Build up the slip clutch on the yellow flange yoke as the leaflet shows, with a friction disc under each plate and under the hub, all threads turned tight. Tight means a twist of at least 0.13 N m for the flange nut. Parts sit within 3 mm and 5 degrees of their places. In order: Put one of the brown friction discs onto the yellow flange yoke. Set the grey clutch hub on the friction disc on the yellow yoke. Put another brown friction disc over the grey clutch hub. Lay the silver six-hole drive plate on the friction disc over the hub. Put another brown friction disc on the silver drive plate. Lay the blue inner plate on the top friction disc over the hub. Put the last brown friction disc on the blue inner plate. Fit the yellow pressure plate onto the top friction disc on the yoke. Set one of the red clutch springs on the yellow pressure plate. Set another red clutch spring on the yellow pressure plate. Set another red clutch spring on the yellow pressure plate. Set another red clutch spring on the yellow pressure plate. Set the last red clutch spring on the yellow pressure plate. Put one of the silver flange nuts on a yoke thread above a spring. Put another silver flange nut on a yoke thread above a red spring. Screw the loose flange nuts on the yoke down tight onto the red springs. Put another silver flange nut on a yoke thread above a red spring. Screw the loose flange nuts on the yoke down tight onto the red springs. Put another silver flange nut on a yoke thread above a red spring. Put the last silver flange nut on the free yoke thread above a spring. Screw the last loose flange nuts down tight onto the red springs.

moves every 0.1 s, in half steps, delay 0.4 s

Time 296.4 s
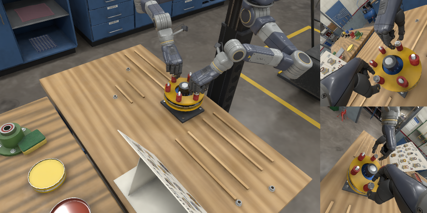C544 R524684497500600500546500411017t515524624i515570625m507543574r490540566l479539560e484642592 L548684466500600500598500519020t515476624i514427627m506456574r490460566l479461560e648654479

R502498504500480500500 L500498504500486500500
R500498504500484500500 L502498504500488498500
R500500502500490500500 L502498502498492498500
R500500504500494500500 L500498502
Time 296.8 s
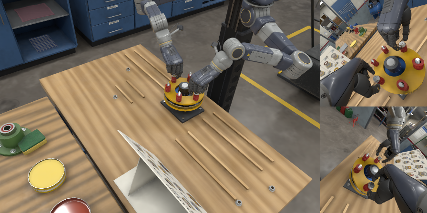C544 R524685497500600500560499420017t515524624i515570625m507543574r490540566l479539560e485643590 L548685466500600500596500529020t515476624i514427627m506456574r490460566l479461560e648654479

hold
hold
hold
Rt501504500i500496500 Lt500497500i501511500
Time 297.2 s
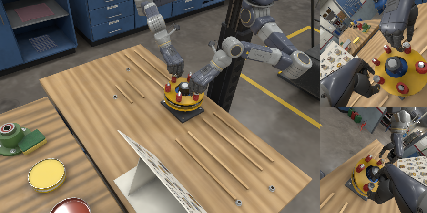C544 R524685497500600500569500428017t515524624i515570625m507543574r490540566l479539560e486644588 L548684466500600500593500538020t515476624i514427627m506456574r490460566l479461560e648654479

hold
Rt500504500i500496500 Lt500497501i501512500
Rt500503500i500496500 Lt500497500i501510499
Rt500503500i500496500 Lt499496500i500505499
R502498502t500503500i500496500 Lt499495500i500504499
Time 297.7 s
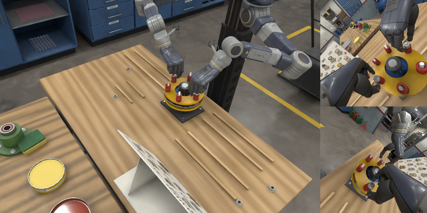C544 R524685497500600500570500429016t515525624i515569625m507543574r490540566l479539560e486644588 L548685466500600500593500538018t515476624i514429628m506456574r490460566l479461560e648654479

Rt500503500i500501500 Lt500496500i501504499
Rt500503500i500501500 Lt500495500
Rt499500500i500498500 Lt501493498i503516496m500500499
Rt500506498i501491498m500500499r500500499l500500499 Lt502479492i505531487m500500497r500499498l500500498
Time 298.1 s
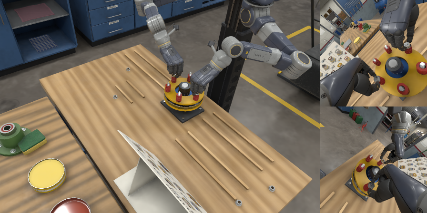C544 R524685497500600500570500428009t515530624i515564625m507543574r490540566l479539560e486644588 L548684466500600499593500538009t515471624i515438628m506456574r490460566l479461560e648654479

Rm500500498r500500498l500501498 Lt504466484i508543477r500500497
Rt501506498m500500497 L502502506502500500500t505463480i509544473m500500497r500500497l501500497
Lt505462480i508543474m500500497r500500497
Rt501507498i501493498r500500499l500500499 Li509544474m500500497r500500497l501499497
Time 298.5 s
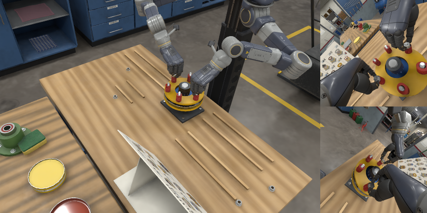C544 R524684497500600500570500428006t515531624i515563626m507543574r490540566l479539560e486644588 L548684466500600499593500538005t515468624i516440627m506456574r490460566l479461560e648654479

Rt500508498i501492498m500500499 Lm500500497r500500497
Lm500500497r500500497l500500498
Rt501510497i502490497m500500499r499501498l501500499 Lm500500497r500499497l500500498
Rt501512497i502489496m500500499
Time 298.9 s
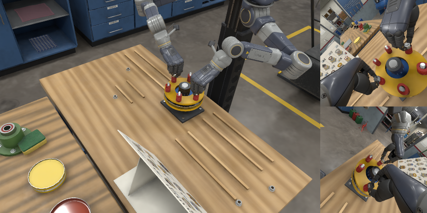C544 R524685497500600500570500428004t515532624i516561625m507544571r490540564l479540558e486644588 L548684466499600500592501538003t515466624i516441627m506456570r490460562l479461556e648654479

Rt501513497i502488496m500500498l500500499 Lt505464481i510545473m500500497r500499498l500499498
Rt502514496i502487496r500500499l500500499
Rt502515495i502486495
R500500504t502516494i503484494 Lm500499499r499499499l500499499
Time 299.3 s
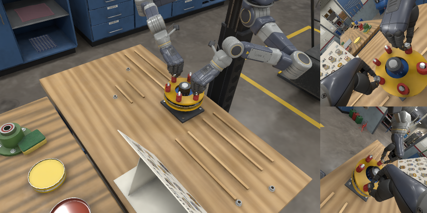C544 R524684497500600500570500428004t515533624i516560625m507544570r490541562l479540557e486644588 L548684466499600500592501538003t515466624i516441627m506456566r490459558l479460553e648654479

Rt502517494i503483494m500500499l500500499
Rt502518494i503481493r500501499
hold
Rt502520493i503479492m500500499
Rt502521492i503478491r500500499l501501499
Rt502522491
Rt502523491i501476490m500500499
Rt503524490i502476489r500500499
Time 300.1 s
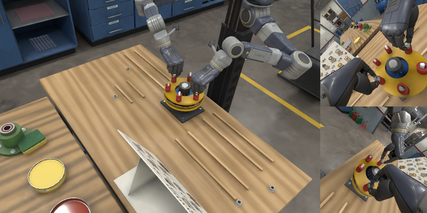C544 R524684497500600500570500428003t516534624i517560625m507544568r490541561l478540555e486644588 L548684466499600500592501538003t515466624i515441627m507455563r490458556l478459551e648654479

Rt503525490i502474488l500500499
Rt503526489m500501499
Rt504527488i503473487r500501499
Rt504528487i503472486
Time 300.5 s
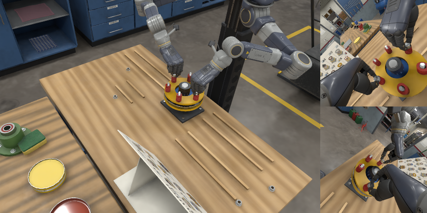C544 R524684497500600500570500428002t516534624i518560625m507544567r490541560l479541554e486644588 L548684466499600500592501538003t515466624i515441627m507455563r490458556l478459551e648654479

hold
Rt505530486i505470485m500500499r500500499l500500499
hold
Rt506532485i506469484
Rt506533484i506468483m500500499l500501499
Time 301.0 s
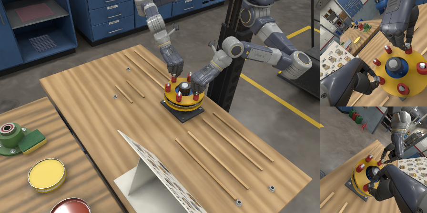C544 R524684497500600500570500428003t515534624i517560625m507545566r490542559l478541553e486644588 L548684466499600500592501538003t515466624i515441627m507455563r490458556l478459551e648654479

R500500504500502500500 L502500504500502498500
R500500504500510500500t506535483i507466482r500501499 L502500504500514498500
R500500504500518500500t506536482i507466481m500500499 L500500502500526498500
R502500504500522500500t507536481i507465480e493492510 L500500502500532498500
R502500504500524502500 L500500502500534500500
R502500504500524502500t509537481i507465480r499500499 L500502502502534500500e496494494
R502500504500522500500 L500500502502532498500
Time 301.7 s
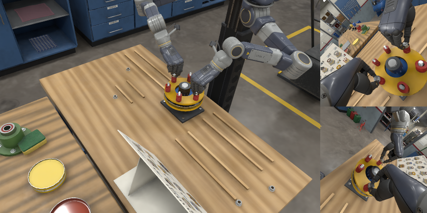C544 R524684497501600500566499425003t514534624i516559625m507545564r490543557l478542551e486644589 L548684466500600500595501531003t516466624i515441627m507455563r490458556l478459551e648654479

R502500504500522500500 L500500502500532498500
R502500504500524500500t512537480m500500499 L498502502500534500500
R502500504500524500500 L498502504500534500500
R502500504500522500500e496484502 L499502510502534498500t504469484r500499500
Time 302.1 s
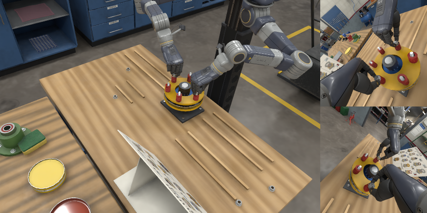C544 R525684497500600500552500415002t511534623i516559625m507545563r490543556l478542551e484642591 L548684466499600500600501507003t520466624i515441627m507455563r490458556l478459551e648653479

R502500506500522502500t515537481 L507500514502534496500i509539475
R502500506500524502500 L509498513500534498500i508538476
R502500504500524502500t517537481 L509498513500534498500t508480489e479492489
R502500504500522500500 L509500513502530498500t509480489i509538475e479490489
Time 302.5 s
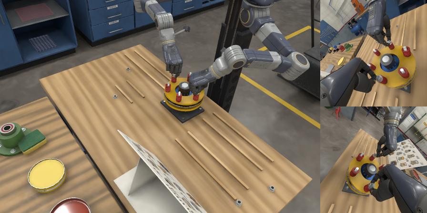C544 R525685497501600500536499407002t509534623i517558625m507545563r489543556l478542551e483641593 L546684464499600499598501482000t513451618i517449625m507455563r490458556l478459551e645654477

R502500506500514500500t518538480i506467481 L511500513502518498500
Lt510481490
Rt519538480 Li508534477
R504496506500500500500 L504496506500500500500
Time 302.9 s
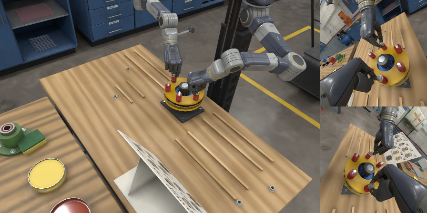C544 R525685497501600499520499402002t508534623i517558625m507545563r489543556l478542551e483637593 L545684464499600499591501459000t509448617i517452625m507455563r490457556l478459551e640653475

Rt520538479
Lt509482489i508533477
Lt509483489i508529479
L510498507t509482489
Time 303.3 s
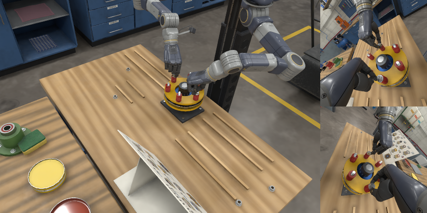C544 R525685497501600499517499401002t508534623i517558625m507545563r489543556l478542551e483637593 L545684464498600499589501454000t509447617i517453624m506455563r490457556l478459551e639652474

Rt521538479 L504496506500500500500t507487494i507524484m500500498r500499498l500499499
L504496506t506494499i505516490m500499497l500499498
Lt505503504i502500499r500499498
R506498504 Lt504510506i500488505m500499498r500499498l500499498
